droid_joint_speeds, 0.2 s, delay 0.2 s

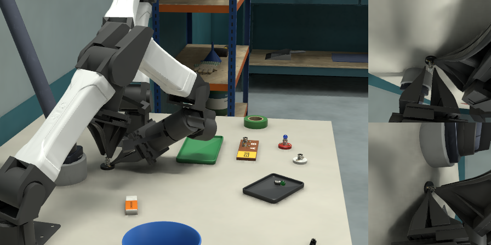R joints 66 51 75 75 36 -24, 88 73 15, -82 13 -55, -54 11 83, 0. L joints 82 -18 139 40 75 -35, 71 76 37, -21 -35 -91, 87 -49 -2, 19. Camera 569 -1094 517, -25 92 -31, 96 26 -1

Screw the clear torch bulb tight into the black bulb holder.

[0.00, 0.00, 0.00, 0.00, 0.00, 0.00, 1.00, 0.32, -0.09, 0.07, -0.09, 0.93, 2.22, 0.67]
